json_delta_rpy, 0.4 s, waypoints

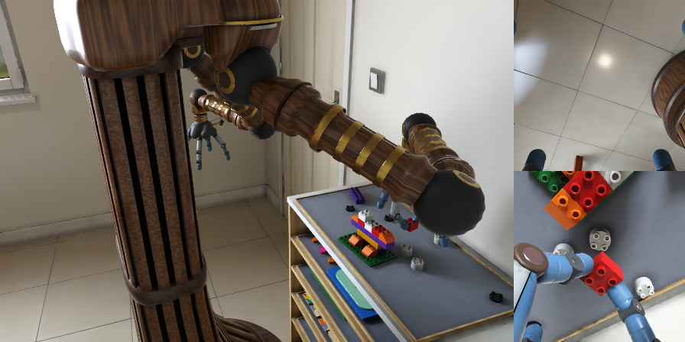R 550 -275 120, 5 0 -100, 100 7 5, 25, tips 0 -22 177, 118 0 176, 2 22 177, -116 0 176. L 250 730 15, 0 0 -100, 86 -50 0, 195, tips 0 110 179, 110 0 179, 0 -110 179, -110 0 179. Base. Camera -238 -1031 767, 36 83 -42, 91 -41 -4

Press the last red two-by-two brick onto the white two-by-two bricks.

{"right": {"position": {"x": -57.9, "y": 63.6, "z": 13.4}, "rotation": {"roll": -0.3, "pitch": 2.6, "yaw": -6.2}, "grip": 0.05, "thumb": {"thumb_x": 0.0, "thumb_y": 24.2, "thumb_z": -15.8}, "index": {"index_x": -2.6, "index_y": 0.0, "index_z": 1.4}, "middle": {"middle_x": -2.0, "middle_y": -34.9, "middle_z": -22.9}, "ring": {"ring_x": 0.2, "ring_y": 0.0, "ring_z": -0.1}}, "left": {"position": {"x": 0.1, "y": 0.2, "z": -0.2}}, "base": {"forward": 0.0, "left": -0.1, "turn_left": 0.0}}
